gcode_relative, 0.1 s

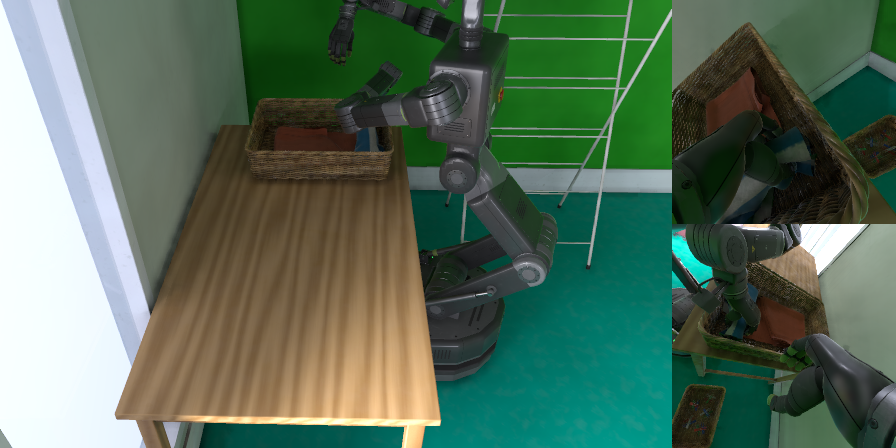R 515 -294 242, 0 -8 -100, -3 100 -8, 55, tips 15 12 125, 21 82 126, 4 82 126, -13 82 122, -27 84 109. L 387 -174 57, -9 -12 -99, -92 -36 13, 26, tips 15 -26 125, 21 -67 126, 4 -67 126, -12 -68 121, -28 -70 109. Base. Camera -276 1598 1080, 32 -72 -62, -92 -40 0

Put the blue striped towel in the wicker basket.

T1 G91 G1 X0.0 Y0.0 Z0.0 A0.0 B0.0 C0.0 S55.4
T2 G91 G1 X0.8 Y-1.9 Z-0.5 A0.0 B0.3 C0.0 S11.2
